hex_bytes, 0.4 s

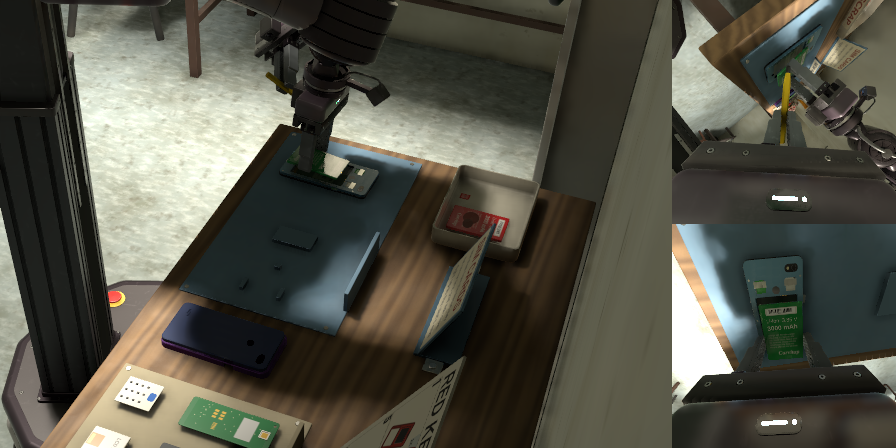R 3 922 1250, -11 99 -3, -38 -7 -92, 54. L -45 860 1354, 4 38 -92, 65 -71 -27, 8. Base. Camera 1741, 3 65 76, 100 -4 0

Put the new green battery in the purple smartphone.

83C7D586F8287F981787C800800800800800800FFF800800800
